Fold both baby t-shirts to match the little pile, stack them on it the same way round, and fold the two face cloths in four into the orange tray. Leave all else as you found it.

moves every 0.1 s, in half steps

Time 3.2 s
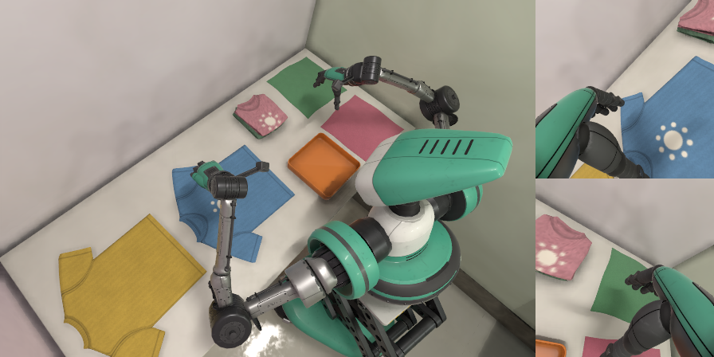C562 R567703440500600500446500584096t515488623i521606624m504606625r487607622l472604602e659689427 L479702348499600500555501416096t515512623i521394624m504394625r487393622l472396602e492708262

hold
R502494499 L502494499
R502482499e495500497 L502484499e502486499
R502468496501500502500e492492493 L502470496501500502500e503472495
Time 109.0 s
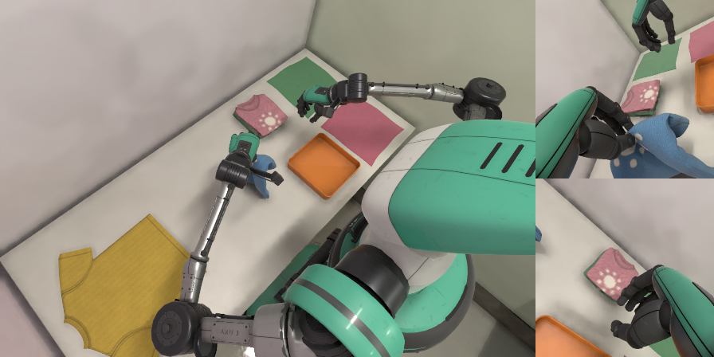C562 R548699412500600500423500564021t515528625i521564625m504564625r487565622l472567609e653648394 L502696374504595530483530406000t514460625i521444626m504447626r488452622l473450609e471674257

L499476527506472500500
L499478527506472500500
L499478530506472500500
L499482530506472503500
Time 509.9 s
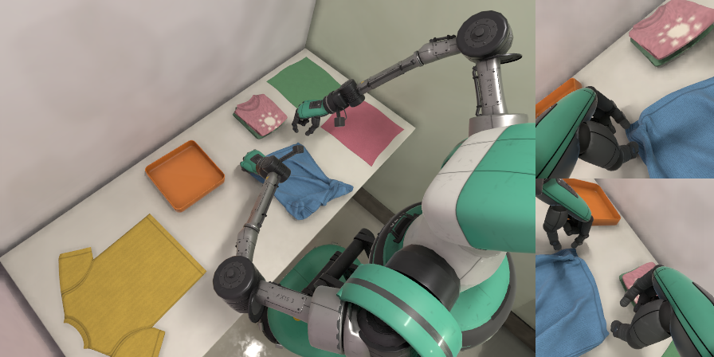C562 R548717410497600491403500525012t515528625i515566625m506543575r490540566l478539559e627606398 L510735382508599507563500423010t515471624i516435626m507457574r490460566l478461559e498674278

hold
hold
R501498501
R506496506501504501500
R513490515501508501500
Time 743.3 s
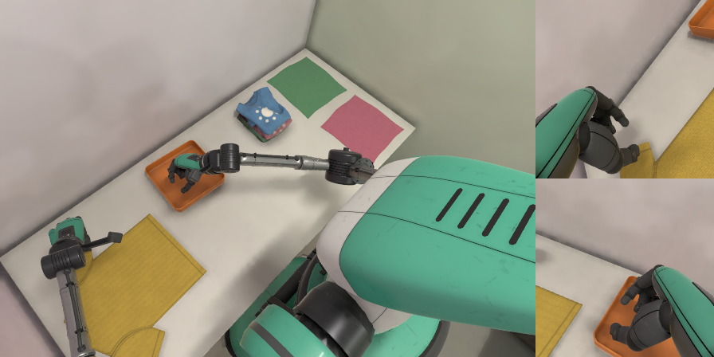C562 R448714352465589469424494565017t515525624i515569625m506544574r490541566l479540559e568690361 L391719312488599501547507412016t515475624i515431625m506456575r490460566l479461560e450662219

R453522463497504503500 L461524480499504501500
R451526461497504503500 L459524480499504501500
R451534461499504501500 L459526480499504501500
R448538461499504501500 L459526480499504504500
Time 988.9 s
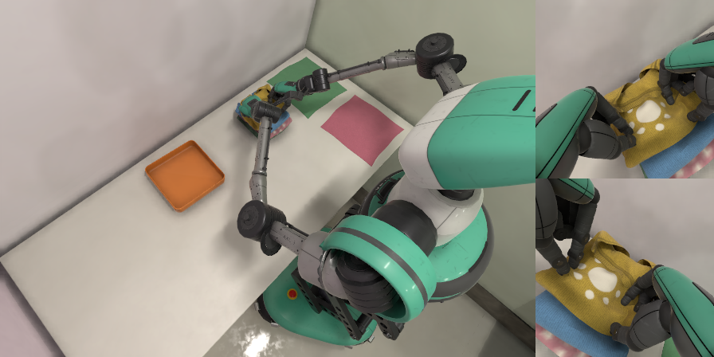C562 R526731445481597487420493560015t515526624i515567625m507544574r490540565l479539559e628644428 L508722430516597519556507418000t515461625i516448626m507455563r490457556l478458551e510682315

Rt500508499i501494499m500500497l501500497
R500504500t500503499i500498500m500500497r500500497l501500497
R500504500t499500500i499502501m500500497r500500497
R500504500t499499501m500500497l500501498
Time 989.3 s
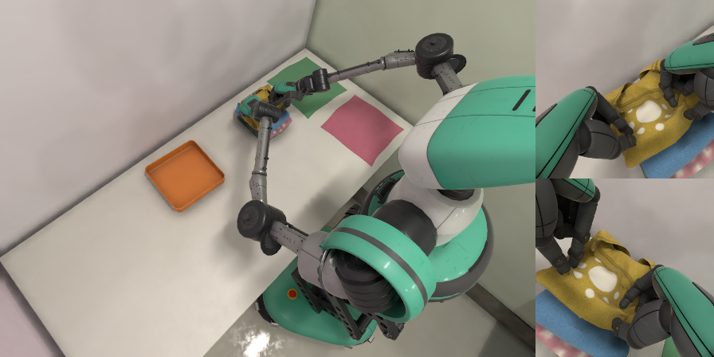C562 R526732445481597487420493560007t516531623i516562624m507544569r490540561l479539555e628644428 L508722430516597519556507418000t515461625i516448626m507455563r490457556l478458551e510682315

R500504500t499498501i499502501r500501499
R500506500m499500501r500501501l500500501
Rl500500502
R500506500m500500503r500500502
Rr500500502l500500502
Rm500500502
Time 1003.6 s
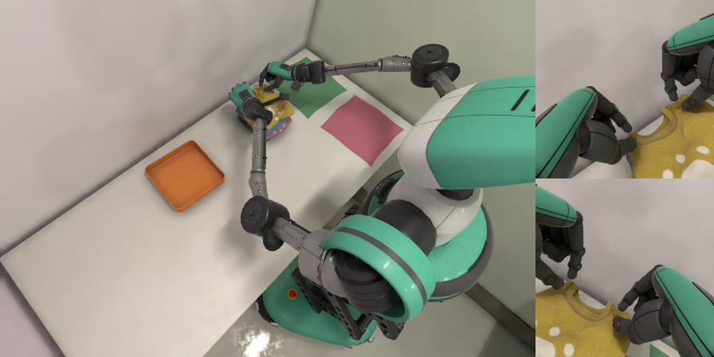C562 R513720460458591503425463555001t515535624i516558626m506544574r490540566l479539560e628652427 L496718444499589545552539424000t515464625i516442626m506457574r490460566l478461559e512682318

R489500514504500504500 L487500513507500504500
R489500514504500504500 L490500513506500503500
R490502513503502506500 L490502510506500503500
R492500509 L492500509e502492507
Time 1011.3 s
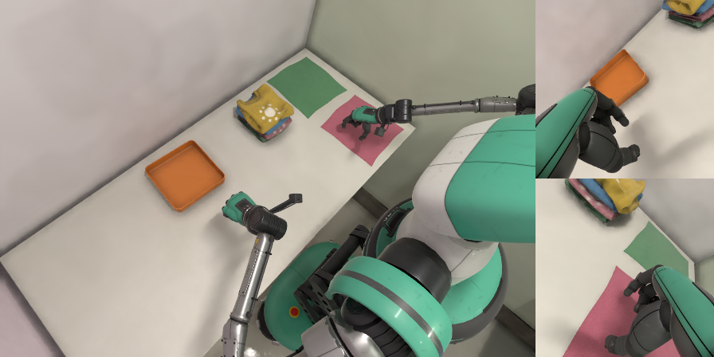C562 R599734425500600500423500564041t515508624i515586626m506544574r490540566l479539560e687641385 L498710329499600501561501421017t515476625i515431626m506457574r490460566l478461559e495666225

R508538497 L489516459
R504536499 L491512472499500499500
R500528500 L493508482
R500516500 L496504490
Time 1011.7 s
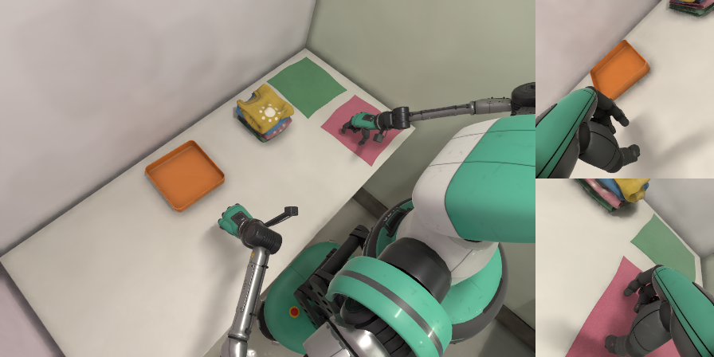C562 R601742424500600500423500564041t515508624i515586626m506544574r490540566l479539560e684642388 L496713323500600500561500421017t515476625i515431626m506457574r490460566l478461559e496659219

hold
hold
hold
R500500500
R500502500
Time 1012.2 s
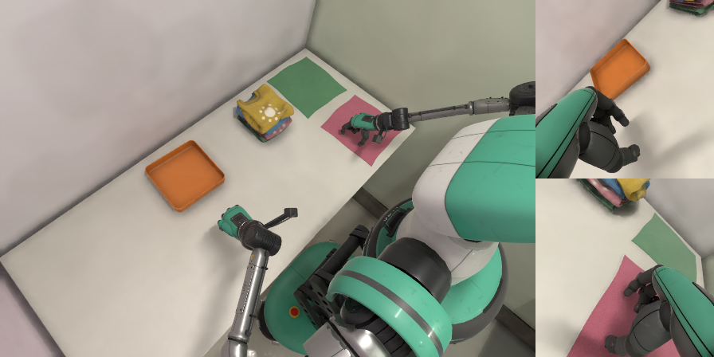C562 R601742424500600500423500564041t515508624i515586626m506544574r490540566l479539560e684642388 L496713322500600500561500421017t515476625i515431626m506457574r490460566l478461559e496658218

R500504500
R500504500
R500504500
R500504500
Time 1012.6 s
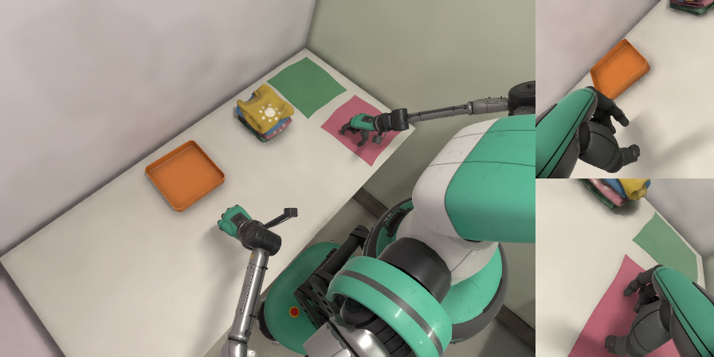C562 R600743424500600500423500564041t515508624i515586626m506544574r490540566l479539560e683642389 L496713322500600500561500421017t515476625i515431626m506457574r490460566l478461559e496658218

R500504500
hold
R500504500
R500504500
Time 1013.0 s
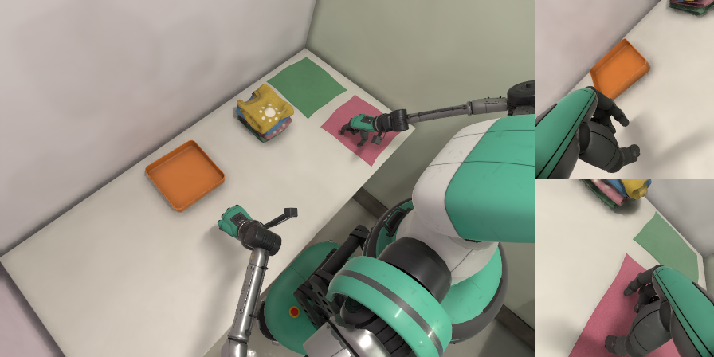C562 R600744424500600500423500564041t515508624i515586626m506544574r490540566l479539560e683642389 L496713322500600500561500421017t515476625i515431626m506457574r490460566l478461559e496658218

hold
hold
R497502497 L500500500
R491504492
R481502485
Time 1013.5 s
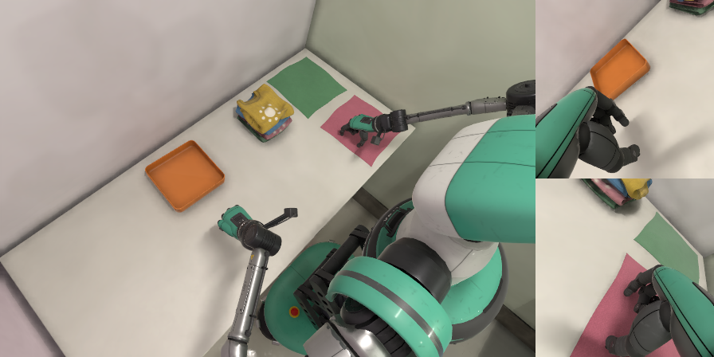C562 R600744424500600500423500564042t514508624i515586626m506544574r490540566l479539560e682642390 L496713322500600500561500421017t515476625i515431626m506457574r490460566l478461559e496658218

R474502478
R465502472i500500499
R461502468
R460502467t502500500
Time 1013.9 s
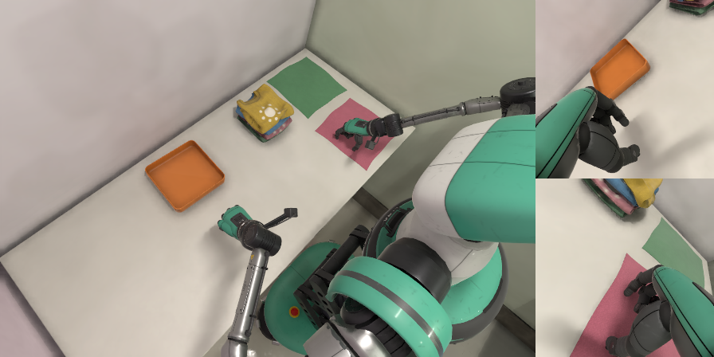C562 R594744419500600500423500564042t514507624i515585625m506544574r490540566l479539560e679643392 L496713322500600500561500421017t515476625i515431626m506457574r490460566l478461559e496658218

R458502465
R460502467t503501501i500500501
R458502465
R458502465500500500500t503502501
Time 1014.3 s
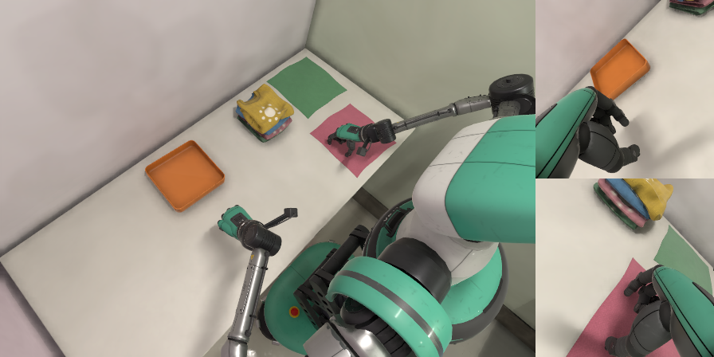C562 R586744412500600500423500564043t514507625i515586625m506544574r490540566l479539560e674645396 L496713322500600500561500421017t515476625i515431626m506457574r490460566l478461559e496658218

R458502465t502501500i500499500
R458502465t501505500i500494500m500500499r500500499l500500499
R458502465t501511499i501488499m500500497r500500497l501500497
R458502465t501515499i501485499
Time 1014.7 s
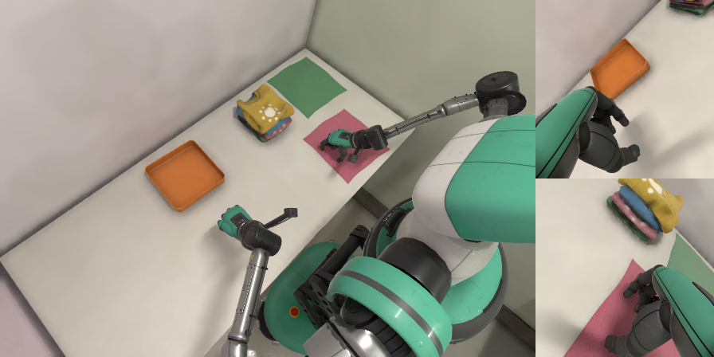C562 R577744405500600500423500564037t515510625i515580625m506544573r490540565l479539559e667647400 L496713322500600500561500421017t515476625i515431626m506457574r490460566l478461559e496658218

R461502465t501512499m500500497r500500497
R460502467500502500500m500500497r500500497l501500497
R458502465m500500497
R458502465m500500497r500500497
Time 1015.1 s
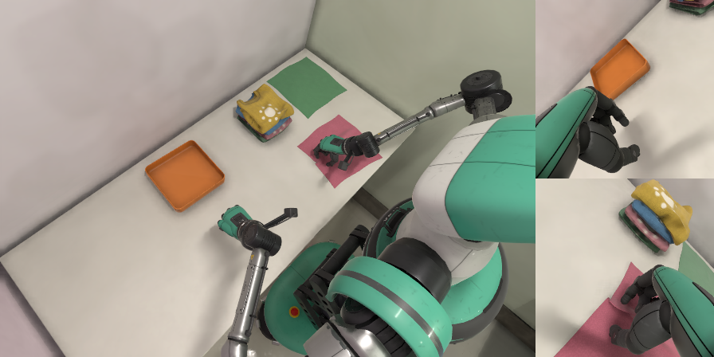C562 R569744398500600500423500564020t515522624i516569625m506544569r490540561l479539555e659651403 L496713322500600500561500421017t515476625i515431626m506457574r490460566l478461559e496658218

R458502465r500501498l500501499
R460502467t500500501r500501500l500501500
R460504467t500499501i499500501m500500502r500501502l500500502
R460504467m500500503
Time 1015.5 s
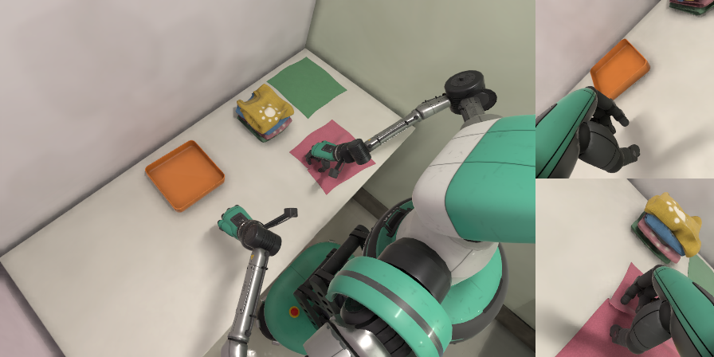C562 R561744391500600500423500564019t514522624i516569625m506544568r490541561l479540555e650654406 L496713322500600500561500421017t515476625i515431626m506457574r490460566l478461559e496658218

R458504465m500500503r500500502l500500502
R458504465t502501500i500499500m500500503r500500502l500500502
R460504467
R460502467r500500502
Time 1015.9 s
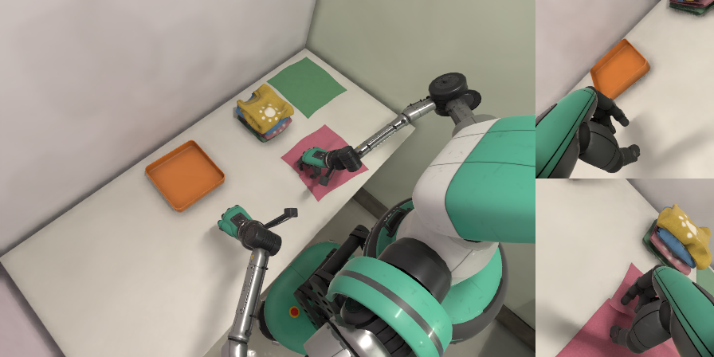C562 R553744384500600500424500564019t514522624i515569625m506543571r490541563l479540557e640658406 L496713322500600500561500421017t515476625i515431626m506457574r490460566l478461559e496658218

R461502465m500500501l500500501
R458504465m500500501
R460502467
R460502467
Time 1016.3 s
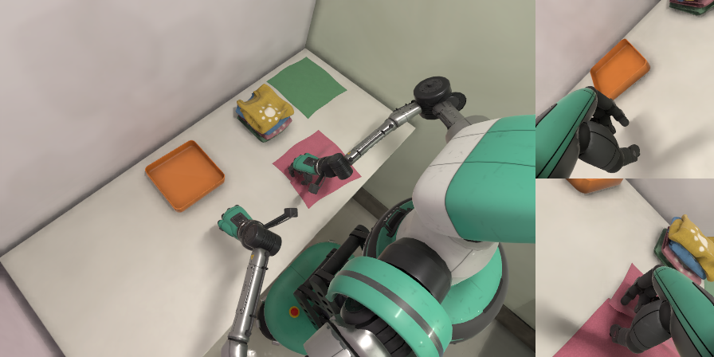C562 R545744377500600500424500564018t515523624i515569625m506543572r490541565l479540558e631662406 L496713322500600500561500421017t515476625i515431626m506457574r490460566l478461559e496658218

R460504467m500500501
R460504467
R460504467
R461502468
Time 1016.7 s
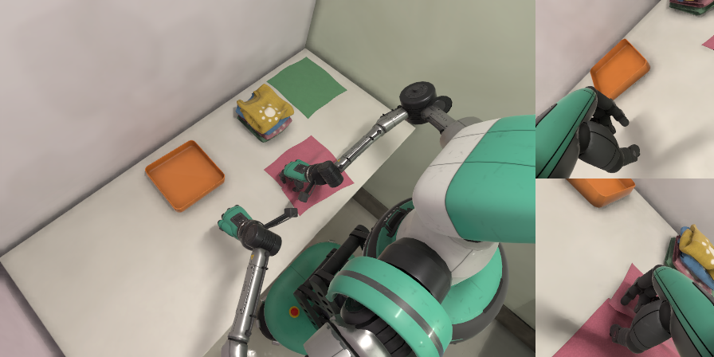C562 R537744370500600500424500564018t515523624i515569625m506543573r490541565l479540558e621666403 L496713322500600500561500421017t515476625i515431626m506457574r490460566l478461559e496658218

R465504470
R470504474
R476504479499502499500
R484502488
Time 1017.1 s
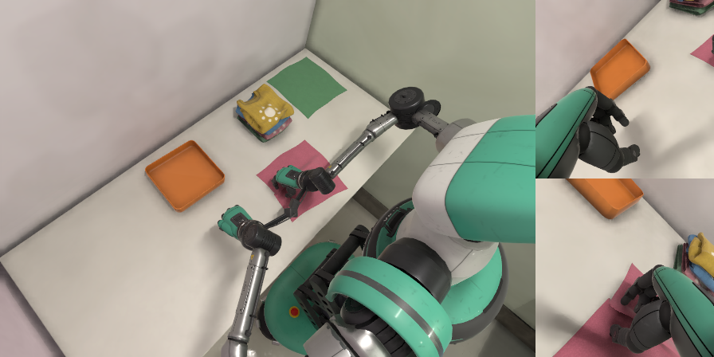C562 R531744365500600500424500565018t515523624i515568625m506543573r490541565l479540558e614668401 L496713322500600500561500421017t515476625i515431626m506457574r490460566l478461559e496658218

R493502493500500500500
hold
hold
hold
R503490503t500502500i500498500 L506502503
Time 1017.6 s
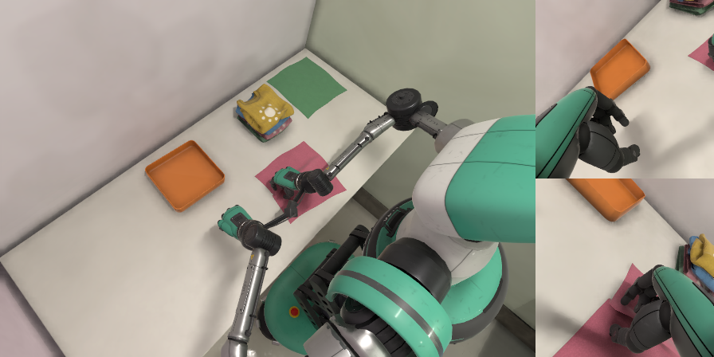C562 R530743364500600500424500565018t515523624i515569625m506543573r490541565l479540558e613669400 L496713322500600500561500421017t515476625i515431626m506457574r490460566l478461559e496658218

R504478504m500501499r500500499l500500499 L511504508500502500500
R507464507t500501500i500501500m500501501r500499501l500500501 L521506512
R511458505e514476514 L526508516500504500500
R520456511m500500502e523472517 L532508519
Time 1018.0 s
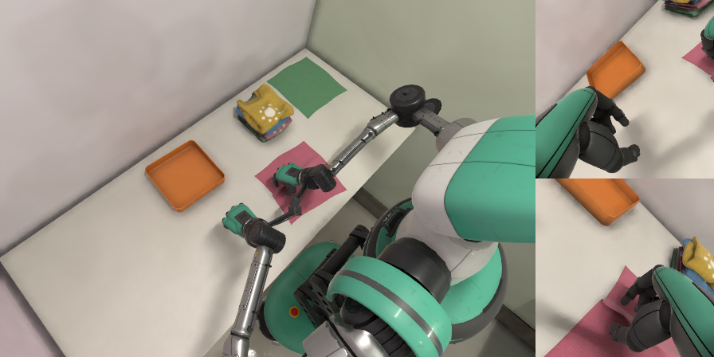C562 R531737365500600500424500565017t515524624i515569625m506544573r491540565l478539559e615666402 L499714324500600500560500420017t515476625i515431626m506457574r490460566l478461559e496662221

R530460512500498500500e533472518 L533508521
R540462516 L536510521500502500500
R550466517499498499500 L534510522
R558468520499498499500 L534510522500504500500
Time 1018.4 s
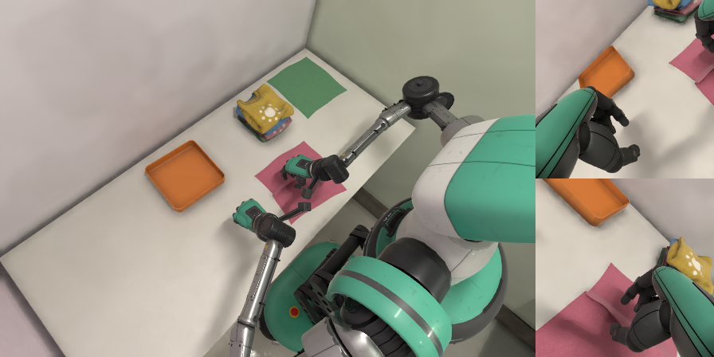C562 R539730368500600500423500564018t515524624i515570625m506544574r491540565l478540559e624661406 L506716329500600500559500419017t515476625i515431626m506457574r490460566l478461559e497671226

R563474519500496500500 L537510522e502532532
R565480518 L537512522
R565486518 L539512523500502500500
R563492519499498499500e572474494 L540514525500504500500
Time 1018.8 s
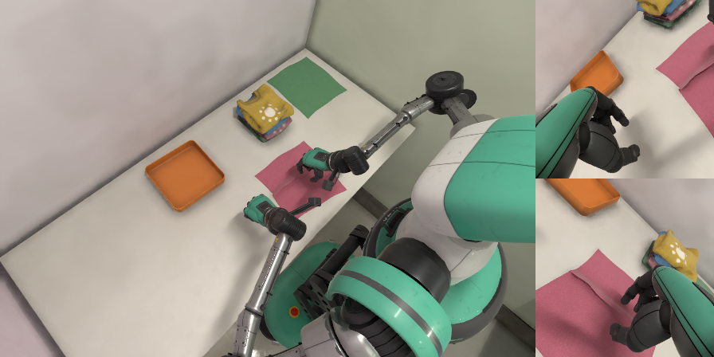C562 R552725373499600500422499563018t515524624i515570625m506544574r491540565l478540559e640656407 L513719334500600500557500418017t515476625i515431626m506457574r490460566l478461559e497678233

R558498517e569476492 L542516526
R557502519e569480486 L546520527501504501500
R560506519e569484480 L547522529
R556508517 L546522527500504500500
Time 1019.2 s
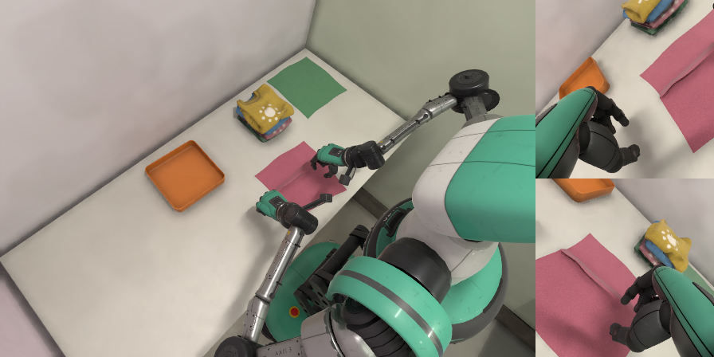C562 R564725377500600500422500562018t515524624i515570625m506544574r491540565l478540559e654652405 L522723340500600500555500417017t515476625i515431626m506457574r490460566l478461559e501685241

R550510515 L542520526
R540510513 L536518520500502500500
R530510512 L526514516
R516508507 L514508508
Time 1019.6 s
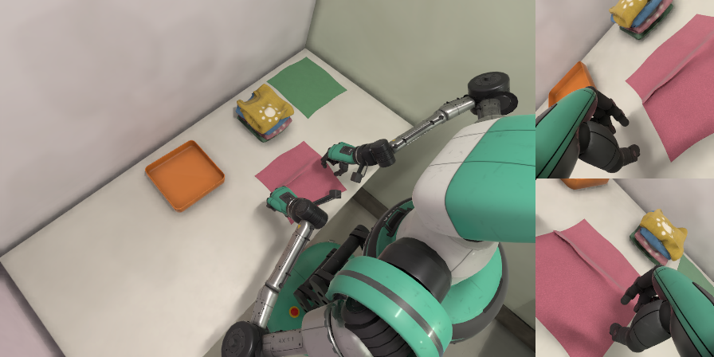C562 R572727380500600499421500562018t515524624i515570625m506544574r491540565l478540559e665649401 L529727344500600500554500416017t515476625i515431626m506457574r490460566l478461559e504691248

hold
R500500500
hold
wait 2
B496499500
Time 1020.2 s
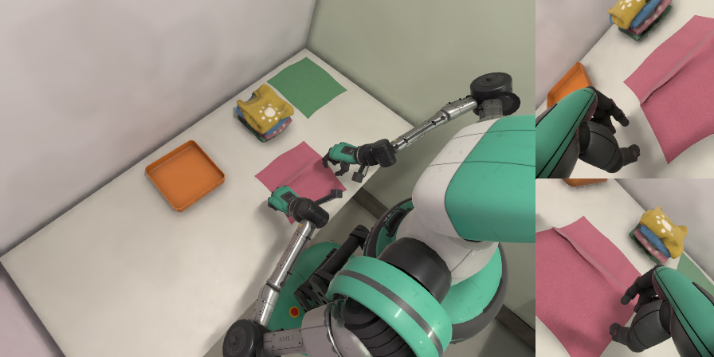C562 R573728380500600499421501562018t515524624i515570625m506544574r491540565l478540559e665649401 L530727345500600500554500416017t515476625i515431626m506457574r490460566l478461559e505691248

B485496500
B472494500
B468493500
B476494500
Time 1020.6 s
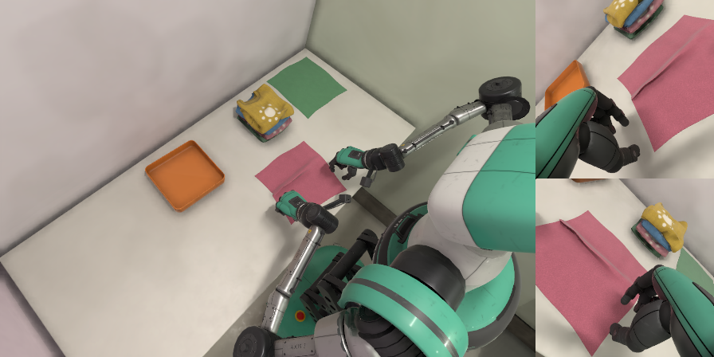C562 R581728375500600499421501562018t515524624i515570625m506544574r491540565l478540559e673649396 L538727340500600500554500416017t515476625i515431626m506457574r490460566l478461559e513691243

hold
hold
hold
hold
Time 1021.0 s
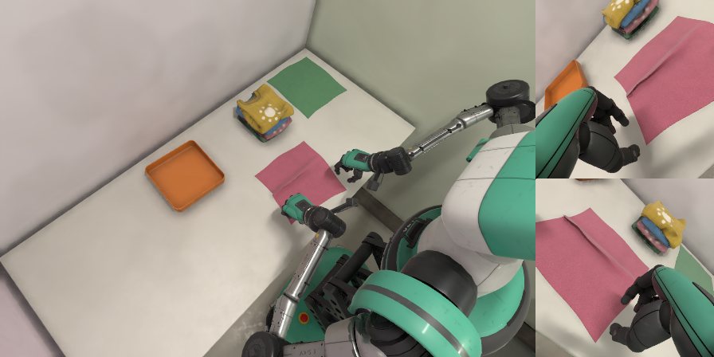C562 R582728375500600499421501562018t515524624i515570625m506544574r491540565l478540559e675649395 L539727339500600500554500416017t515476625i515431626m506457574r490460566l478461559e515691242

hold
hold
hold
hold
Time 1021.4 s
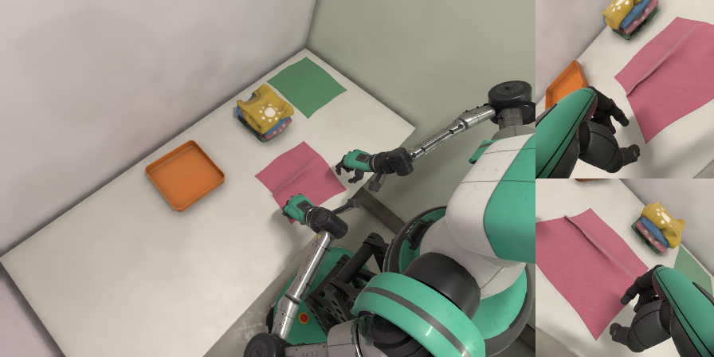C562 R584728374500600500421500562018t515524624i515570625m506544574r491540565l478540559e676649395 L541727338500600500554500416017t515476625i515431626m506457574r490460566l478461559e515691242

hold
hold
R501504499500504500500 L500504503
R501510499500508500500 L496512510
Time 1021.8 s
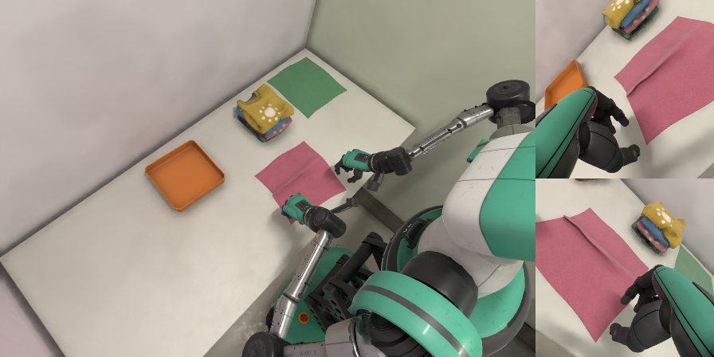C562 R583728374500600499422501563018t515524624i515570625m506544574r491540565l478540559e675649395 L540727339500600500554500416017t515476625i515431626m506457574r490460566l478461559e515691242

R501518499500512500500 L493522516
R501524501501514501500 L492528517
R503530500503518500500 L493532519
R503534500501518499500 L496536516
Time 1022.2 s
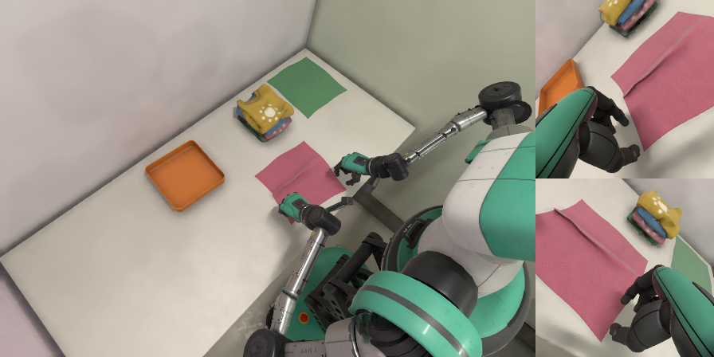C562 R583733374500600500429500570018t515524624i515570625m506544574r491540565l478540559e672653396 L538733342500600500554500416017t515476625i515431626m506457574r490460566l478461559e516693244

R503534500500514500500 L500536514
R501532501500508500500 L502532510
R501526501 L503526508
R501522501 L504520504
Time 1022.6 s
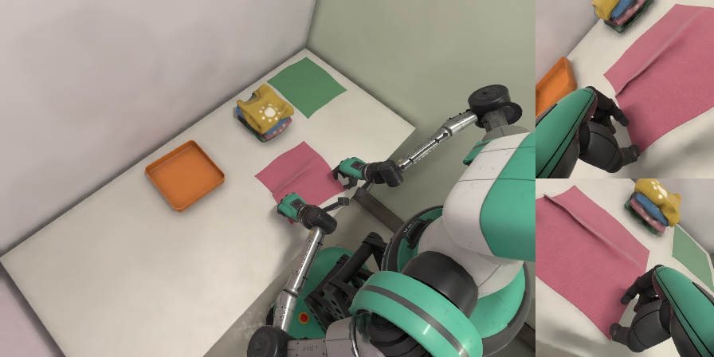C562 R584739374500600500434500575018t515524624i515570625m506544574r491540565l478540559e668656396 L538739345500600500554500416017t515476625i515431626m506457574r490460566l478461559e518694245

L503512503
R501504499
hold
hold
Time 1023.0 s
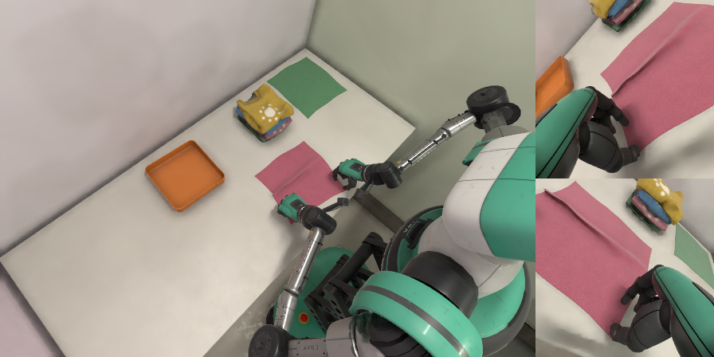C562 R584741374500600500434500575018t515524624i515570625m506544574r491540565l478540559e668657396 L539741345500600500554500416017t515476625i515431626m506457574r490460566l478461559e519695245

R497502500 L500502500
R497504500 L499504501
R497506500 L499506504500502500500
R497506500 L499506504
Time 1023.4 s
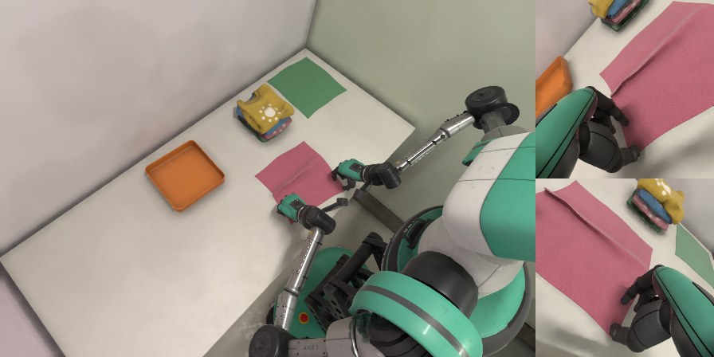C562 R583742374500600500434500575018t515524624i515570625m506544574r491540565l478540559e667658396 L539742346500600500553500416017t515476625i515431626m506457574r490460566l478461559e519695245

R497506500 L499506504
R497506500 L500506503
R499504499
hold
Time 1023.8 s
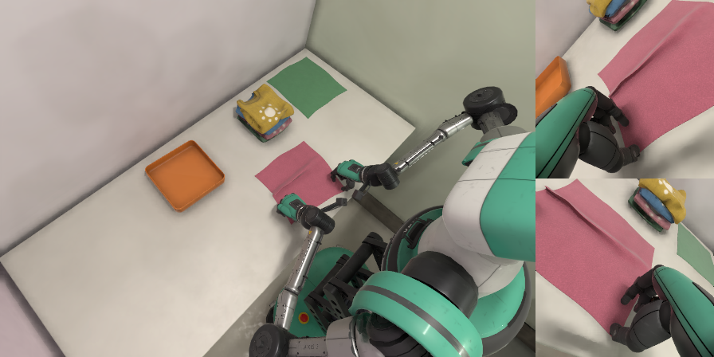C562 R583743374500600500434500575018t515524624i515570625m506544574r491540565l478540559e667658396 L539743346500600500553500415017t515476625i515431626m506457574r490460566l478461559e519695246

hold
R500500500 L500500500
R500502500 L500502500
R500504500 L500504500
R500506500 L500506500
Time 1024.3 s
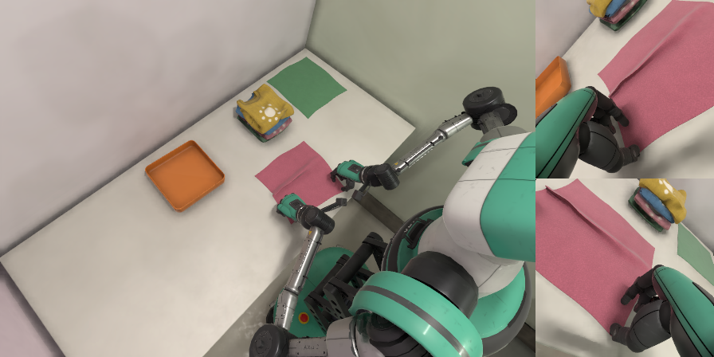C562 R583743374500600500434500575018t515524624i515569625m506544574r491540565l478540559e666659396 L538743346500600500553500415017t515476625i515431626m506457574r490460566l478461559e519695246

R500508500 L500508500
Li500499500
Ri500501500
L500506500
R501506501t500499501 Lt500501500i500498500
hold
Li499498500
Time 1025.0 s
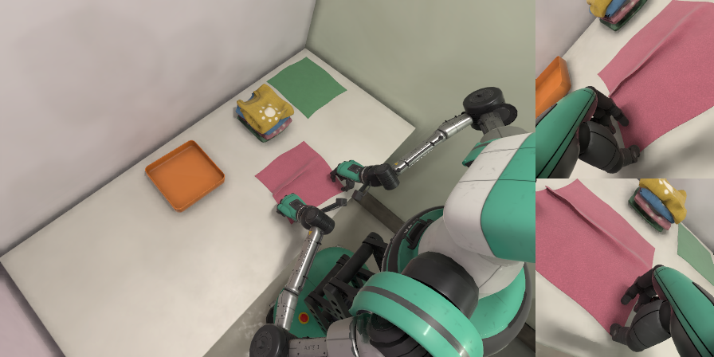C562 R583743374500600500434500575018t515524624i515570625m506544574r491540565l478540559e666659396 L538743346500600500553500415018t515476624i515430625m506457574r490460566l478461559e519695246

L500506500499500501500
Ri499501501
hold
Rt501503500i500499500 Lt500497500i500502500
Rt500506500i500494500 Lt500495500i500504500
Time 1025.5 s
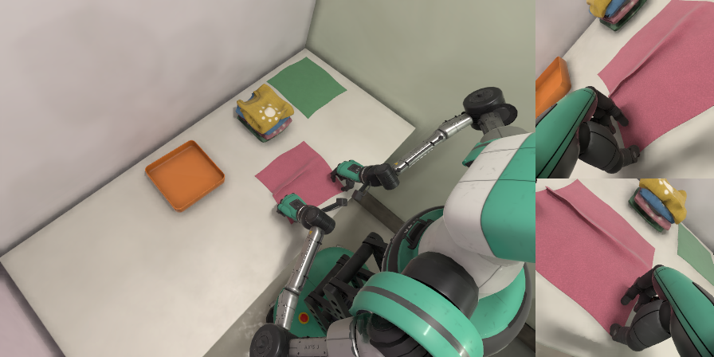C562 R583743374500600500434500575017t515524625i515569626m506544574r491540565l478540559e666659396 L539743346499600500553500415017t515476624i515430625m506457574r490460566l478461559e519695246

R501506501
Rt500506500 Lt500495500i500505500
Rt501506500i501494500 Lt500495500i500505500
Ri501494500 L499506499i500505500
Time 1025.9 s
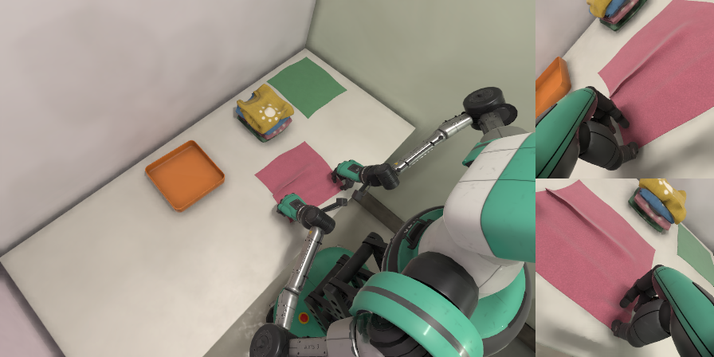C562 R583743374500600500434500575009t515530625i515564626m506544574r491540565l478540559e666659396 L539743346499600500553500415010t515471624i515435625m506457574r490460566l478461559e519695246

Rt501506500i501494500 Lt501496500i501505500
Rt500506500i501493500 Lt501495500i501505500
Rt500506500i501494500 Lt500495500i500505500
Rt500506499i501493499 Lt500495500i500505500
